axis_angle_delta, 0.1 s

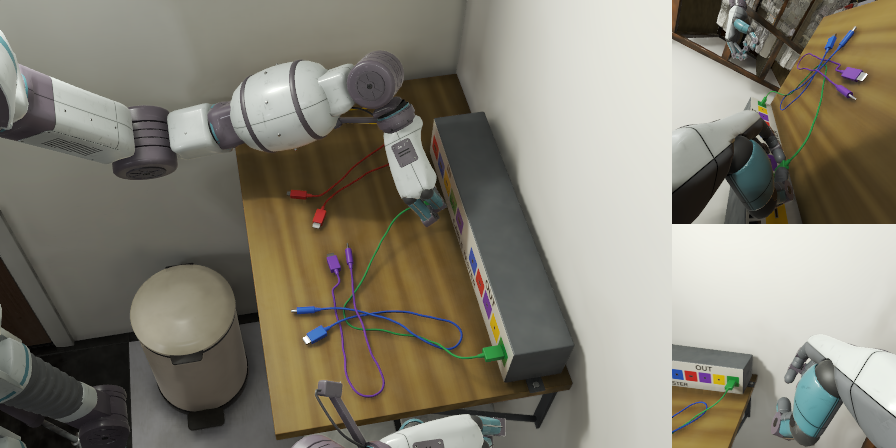R 643 -256 153, 34 40 -85, 94 -21 28, 14, tips 24 34 133, 26 83 136, 9 54 93. L 734 191 50, 45 -2 -89, -2 100 -3, 0, tips 24 -44 132, 27 -73 135, 9 -56 78. Base. Camera 418 -640 1205, 10 58 -81, 98 -18 -1

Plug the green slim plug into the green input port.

right position: 0.0 0.0 0.0; gripper: 1.4; thumb: 0.0 0.0 0.0; index: 0.0 -0.1 0.0; middle: 0.0 0.0 0.0
left position: 0.3 0.0 -0.2; rotation: 0.06 0.08 1.00 0.2; gripper: 0.0; thumb: 0.1 -0.4 -0.1; index: 0.0 0.5 -0.2; middle: 0.0 0.0 0.0
base: 0.0 0.0 0.0
